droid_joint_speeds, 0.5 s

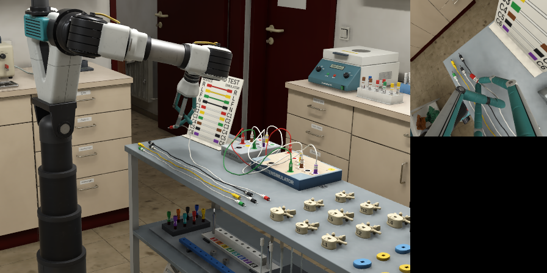R joints 76 24 -92 99 84 -65 143, 547 91 108, -4 37 -93, 34 -87 -36, 33, tips 0 53 154, 7 2 198, -7 3 198. Torso joints 489. Base. Camera -838 -1829 763, 60 75 -28, 79 -62 2

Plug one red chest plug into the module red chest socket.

[0.30, -0.15, -0.14, -0.08, -0.10, -0.36, -0.76, 0.90, 0.000, 0.000, 0.000, 0.000, 0.000, 0.000, 0.000, 0.000, 0.000, 0.000, 0.000, 0.000, 0.000]
